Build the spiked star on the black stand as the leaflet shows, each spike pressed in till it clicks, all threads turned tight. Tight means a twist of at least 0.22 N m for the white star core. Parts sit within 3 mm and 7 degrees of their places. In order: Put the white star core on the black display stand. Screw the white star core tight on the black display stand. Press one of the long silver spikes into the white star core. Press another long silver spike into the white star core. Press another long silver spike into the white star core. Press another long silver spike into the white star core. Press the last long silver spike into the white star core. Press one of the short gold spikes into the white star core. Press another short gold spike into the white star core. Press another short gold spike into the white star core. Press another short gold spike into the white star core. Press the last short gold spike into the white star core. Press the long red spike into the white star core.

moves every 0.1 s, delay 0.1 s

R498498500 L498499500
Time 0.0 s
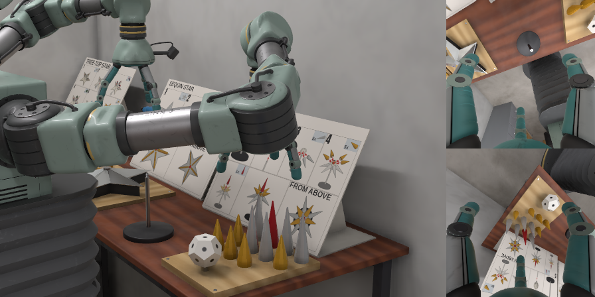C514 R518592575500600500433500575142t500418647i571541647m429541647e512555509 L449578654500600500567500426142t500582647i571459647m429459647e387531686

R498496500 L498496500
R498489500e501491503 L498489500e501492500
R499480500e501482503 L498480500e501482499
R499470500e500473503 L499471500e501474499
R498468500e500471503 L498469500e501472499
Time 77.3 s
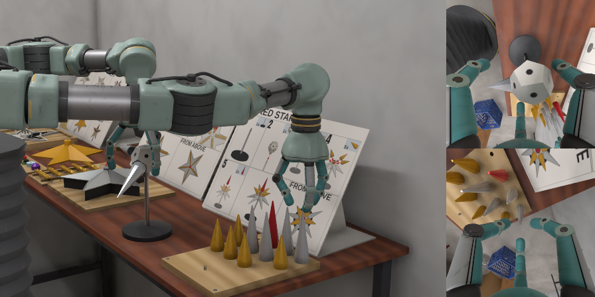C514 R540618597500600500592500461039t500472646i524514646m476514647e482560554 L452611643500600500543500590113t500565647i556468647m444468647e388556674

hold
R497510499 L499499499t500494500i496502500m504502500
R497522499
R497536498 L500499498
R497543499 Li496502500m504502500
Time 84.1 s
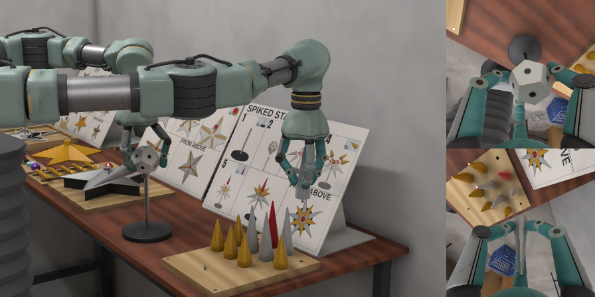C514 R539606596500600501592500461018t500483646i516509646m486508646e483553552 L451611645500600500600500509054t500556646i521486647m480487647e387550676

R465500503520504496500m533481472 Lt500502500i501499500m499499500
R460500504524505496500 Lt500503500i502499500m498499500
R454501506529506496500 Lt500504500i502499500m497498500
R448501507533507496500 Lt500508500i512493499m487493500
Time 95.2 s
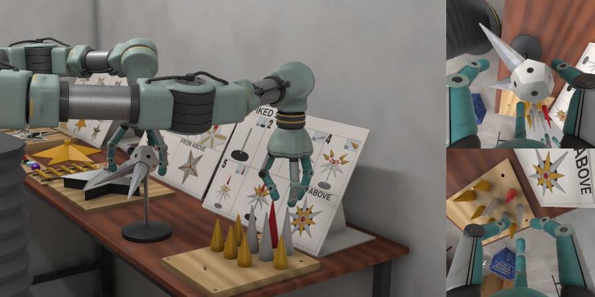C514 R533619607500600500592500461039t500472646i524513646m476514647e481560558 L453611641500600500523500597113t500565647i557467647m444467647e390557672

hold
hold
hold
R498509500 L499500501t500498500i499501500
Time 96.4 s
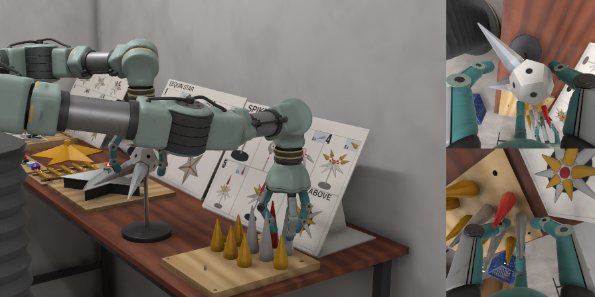C514 R533638607500600500592500461039t500472646i524513646m476514647e480571560 L454611641500600500523500597100t500560647i549472647m449471647e390557672

R497503499 Li496502500m503502500
Li496502500m504502500
Li496502500m504502500
Li496502500m504502500
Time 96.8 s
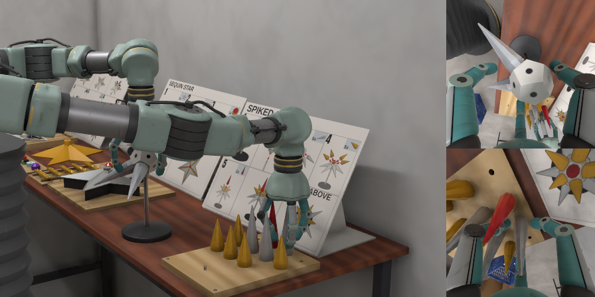C514 R533641607500600500592500461039t500472646i524513646m476514647e479573560 L454611641500600500523500597095t500562647i545474647m453473647e390557672

Li496502500m504502500
Li496503500m504503500
Li496503500m504503500
Li496503500m504503500
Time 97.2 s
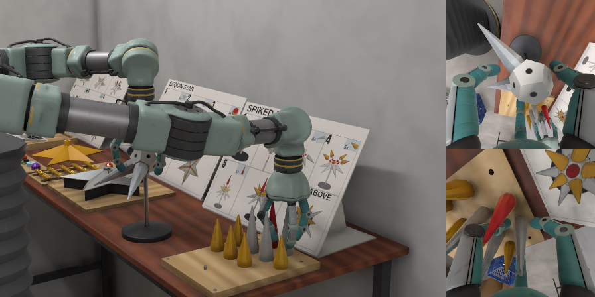C514 R533641607500600500592500461039t500472646i524513646m476514647e479573560 L454611641500600500523500597089t500562647i540477647m458475647e390557672

R497497499 Li496502500m504502500
Li495502500m505502500
Li495502500m505502500
Li496502500m505503500
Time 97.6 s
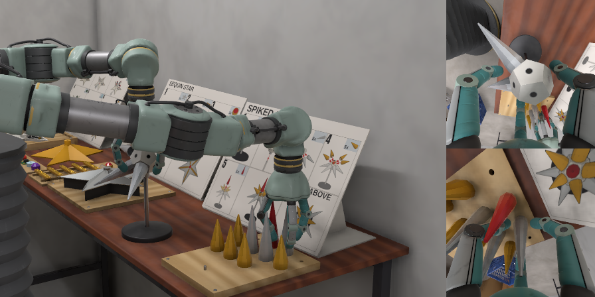C514 R533641607500600500592500461039t500472646i524513646m476514647e479573560 L454611641500600500523500597081t500562647i535480647m462478647e390557672

Li496503500m505503500
Li496503500m505503500
Rm501499500 Li496503500m505503500
Rt500505500i496498500m504497500 Li495502500m505503500
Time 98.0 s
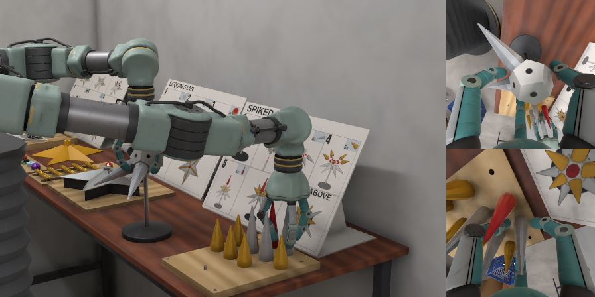C514 R533641607500600500592500461039t500472646i524513646m476514647e479572560 L454611641500600500523500597073t500562647i530483647m468481647e390557672

Rm504497500 Li495502500m505503500
Rt500505500i496498500m504497500 Li495502500m505503500
Rt500505500i496498500m505498500 Li496503500m505503500
Rt500505500i496498500m505498500 Li496503500m505503500
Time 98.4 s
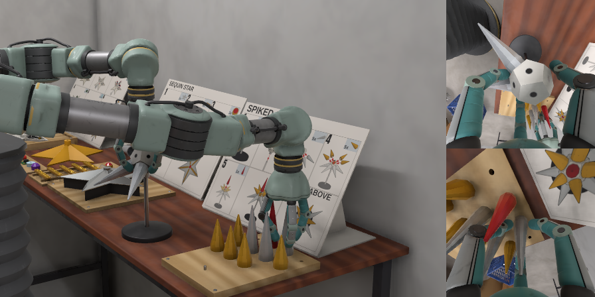C514 R533641607500600500592500461030t500477646i520512646m480511647e479572560 L454611641500600500523500597064t500562647i525485647m474485647e390557672

Rt500505500i496498500m505498500 Li496503500m505503500
Rt500505500i496498500m505497500 Li500500499m505503500
R498498500t500501500i499500500m501499500 Lt500494500i498501499m502502499
Rt500507496i491495495m509494494 Lt500489500i492505497m508505496
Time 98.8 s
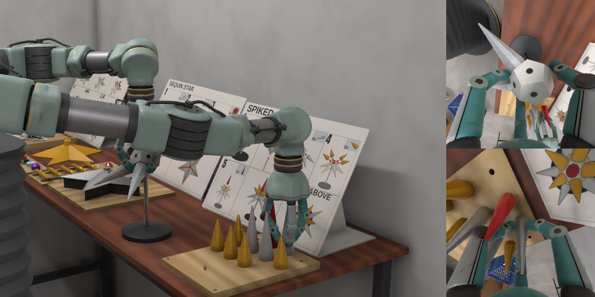C514 R533641607500600500592500461021t500482647i517510647m484510648e479572560 L454611641500600500523500597059t500562647i523487647m479488648e390557672

Rt500513493i483490490m517490489 Lt500483499i484509493m515509492
Rt500517491i479488487m522487486 Lt500478498i476513488m523513487
Lm522514487
Rm521489487
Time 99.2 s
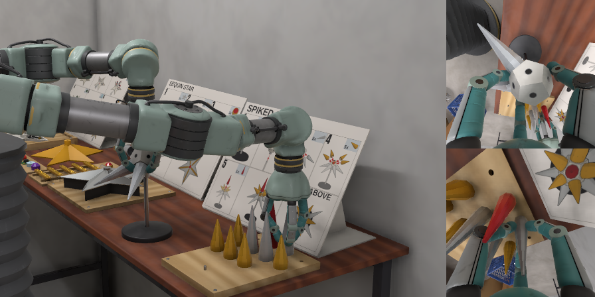C514 R533641607500600500592500461018t500484646i516509646m485508646e479572561 L454611642500600500523500597054t500557646i521487646m481487646e390557672

hold
R497494499
R497488499
R497473499 L498497499
R497454499 L498496499
R497436499 L498495499
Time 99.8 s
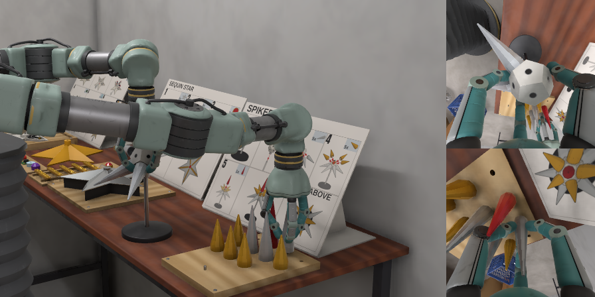C514 R533638607500600500592500461018t500484646i516509646m485509646e480571559 L454611642500600500523500597053t500557646i521487646m481488646e390557672

R496425499e505463499 L498493499
R496427499 L498491499
R496437499 L498489500
R497456499 L497489500500507499500i478514487m521512488
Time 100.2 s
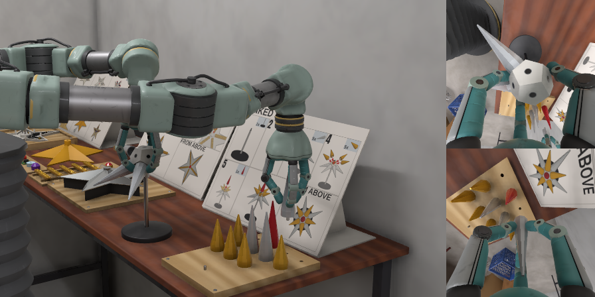C514 R533617607501600500592500461018t500484646i516509646m485509646e482560556 L454611641500600500523500597053t500556646i521487647m480488646e390557672

R497475499 L496490501500517499500
L494492502500530499500
L493490502501540500500
L493491503501546500500
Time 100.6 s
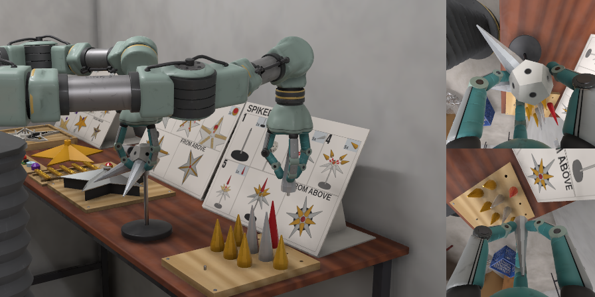C514 R533606607500600500592500461018t500484646i516509646m485509646e482553556 L453610642500600499537501593053t500556646i521487646m480488646e389555673

L492492504501549500500e499491502
L493494505501549499500e497495504
L494495506500549499500e498494503
L495495506500546499500e499491502
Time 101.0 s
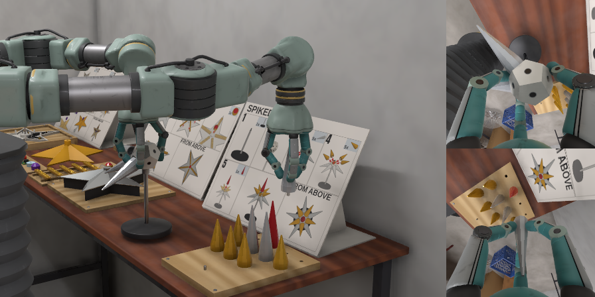C514 R533606606500600500592500461018t500484646i516509646m485509646e482553556 L451609643499600500580501560053t500556646i521487646m480488646e388552674

L496496505501542499500e499489501
L497497504501531499500e500494500
L498499502e501498499
L498501501500507499500e501502499
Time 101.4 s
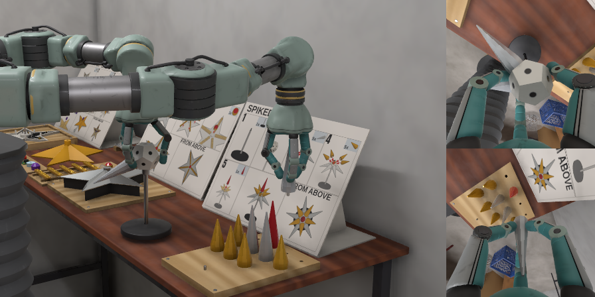C514 R533606607500600500592500461018t500484646i516509646m485509646e482553556 L451609645500600500599500515053t500556646i521487646m480488646e387549676

L498502500m521511489
L498500500
hold
hold
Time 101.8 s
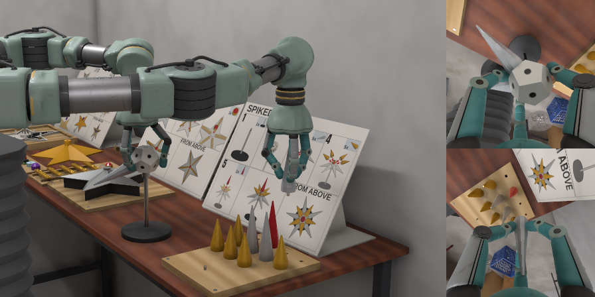C514 R533606607500600500592500461018t500484646i516509646m485509646e482553556 L451611645500600500600500509053t500556646i521486646m480487647e387550676

hold
hold
hold
R488501500506501499500t500518490i476487484m524487484 L498500500500500500500t500487499i484510492m515508493
R479502501512502498500t500525484i468483475m532482475 Lt500496500i495503498m505503498
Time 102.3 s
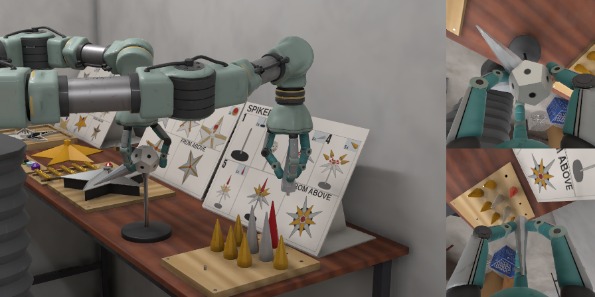C514 R533606607500600500592500461018t500484646i516509646m485509646e482553556 L450611645500600500600500509053t500556646i521486646m480487647e387550676

R469504500519504496500t500526483i467482474m533482474 Lt500501500i501500500m499500500
R464505500523505496500 Lt500503500i502500500m499500500
R458506500527506496500t500525484 Lt500504500i503500500m498499500
R453507501531506496500 Lt500504500i504499500m496499500
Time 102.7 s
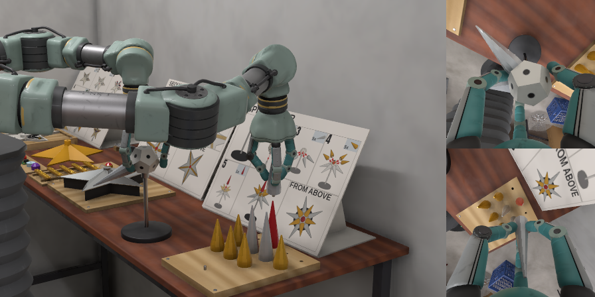C514 R524608607505598521590505457017t500485645i515509645m485509646e483561539 L450611645500600500600500509059t500558646i523484647m478485647e387550676

R448508501535507496500 L498499500t500511500i520490499m480490499
R446508502536507496500 L498491500t500518500i536482497m468483499
R446508502536506497500e466541435 L498482499t500514501i530485499m471485499
R448508502535505498500e464534442 L498471500t500508500i516492499m483491499
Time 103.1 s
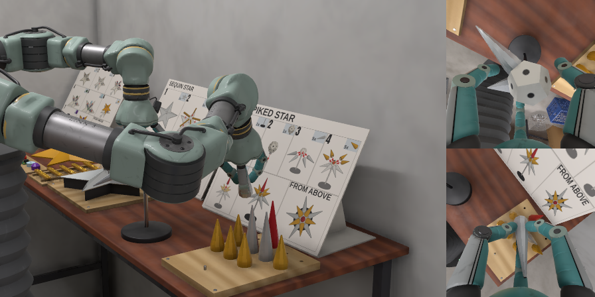C514 R508611609512583555587517454017t500485645i515509645m485509646e478576515 L451610645500600500600500509105t500573647i548472647m455473648e387550676

R449509502535505498500e463528448 L498464500t500500499i504498500
R450510503534504499500 L493464500t500496500
R449510504535503499500 L481471499t500493500
R448510505535502500500 L470481499t500493500i499500500
